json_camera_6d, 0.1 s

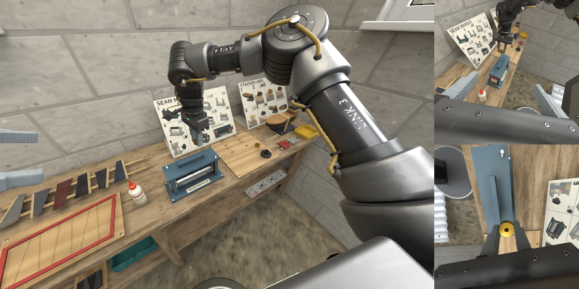R -79 -15 567, 1 76 64, -64 -49 59, 27. L -297 16 228, 60 -1 80, 71 48 -52, 110. Base. Head -17 40. Camera 1377, 0 -76 -65
{"right": {"position": [-0.079, -0.015, 0.567], "rotation": [-0.767, 0.416, -0.488, -0.642, -0.492, 0.589], "gripper": 0.027}, "left": {"position": [-0.297, 0.016, 0.228], "rotation": [0.382, -0.875, -0.296, 0.705, 0.483, -0.519], "gripper": 0.110}, "base": [0.000, 0.000, 0.000], "head": [-0.297, 0.702]}

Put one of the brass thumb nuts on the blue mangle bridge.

{"right": {"position": [-0.130, 0.008, 0.546], "rotation": [-0.582, 0.525, -0.621, -0.813, -0.375, 0.445], "gripper": 0.000}, "left": {"position": [-0.298, 0.016, 0.228], "rotation": [0.381, -0.875, -0.297, 0.705, 0.483, -0.519], "gripper": 0.110}, "base": [0.000, 0.000, 0.000], "head": [-0.299, 0.705]}
